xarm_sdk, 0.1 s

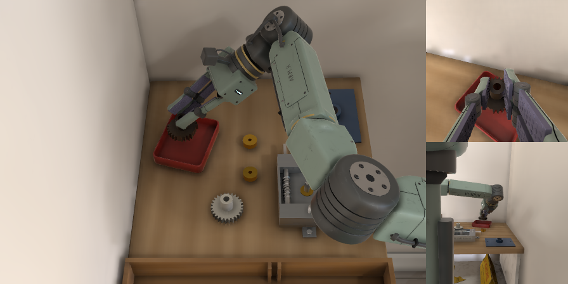R 824 -271 89, 77 23 -60, 28 -96 0, 19. Camera 691 514 992, 7 -62 -78, -100 -3 -6
arm.set_servo_cartesian([824.5, -271.4, 89.3, -179.5, -53.1, 15.8])
arm.set_gripper_position(138)

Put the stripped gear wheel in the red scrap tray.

arm.set_servo_cartesian([822.5, -270.3, 72.3, -179.5, -53.1, 15.8])
arm.set_gripper_position(2)
